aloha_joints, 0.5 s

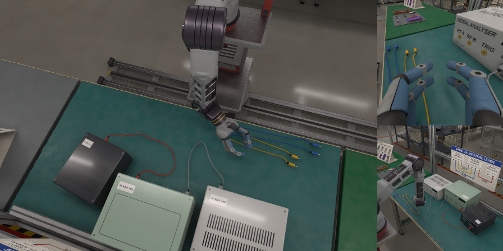R joints -8 65 120 -53 -63 86, 688 249 90, 40 77 -49, 89 -46 0, 26, tips 18 -21 147, 18 21 147, -18 21 147, -18 -21 147. Torso joints 564. Base. Camera 1059 192 1092, -37 -17 -91, -31 95 -6
[-0.133, 1.126, 2.094, -0.923, -1.108, 1.499, 0.20, 0.018, -0.021, 0.147, 0.018, 0.021, 0.147, -0.018, 0.021, 0.147, -0.018, -0.021, 0.147, 0.564, 0.000, 0.000, 0.000]

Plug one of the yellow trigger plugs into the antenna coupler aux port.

[-0.343, 1.179, 1.923, -0.995, -1.041, 1.608, 0.20, 0.018, -0.021, 0.147, 0.018, 0.021, 0.147, -0.018, 0.021, 0.147, -0.018, -0.021, 0.146, 0.564, 0.000, 0.000, 0.000]
